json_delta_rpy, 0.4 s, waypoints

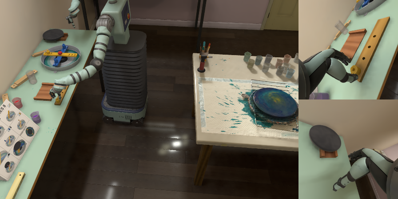R 474 -139 165, 0 1 -100, 71 -70 0, 81, tips 13 -10 103, 18 89 104, 3 90 105. L 311 681 56, 0 0 -100, -94 34 0, 39, tips 13 -13 105, 18 -65 105, 4 -66 105. Base. Camera -535 1916 1376, 10 -70 -71, -99 -14 0

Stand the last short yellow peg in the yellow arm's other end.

{"right": {"position": {"x": 0.1, "y": -0.3, "z": 0.0}}, "left": {"position": {"x": 0.3, "y": 0.1, "z": -23.2}, "rotation": {"roll": 0.1, "pitch": 0.0, "yaw": 0.1}, "grip": 0.36, "thumb": {"thumb_x": 0.0, "thumb_y": -6.0, "thumb_z": 0.0}, "index": {"index_x": 0.0, "index_y": 5.9, "index_z": 0.0}, "middle": {"middle_x": -0.9, "middle_y": 6.2, "middle_z": 0.0}}, "base": {"forward": -0.2, "left": -0.1, "turn_left": 0.0}}
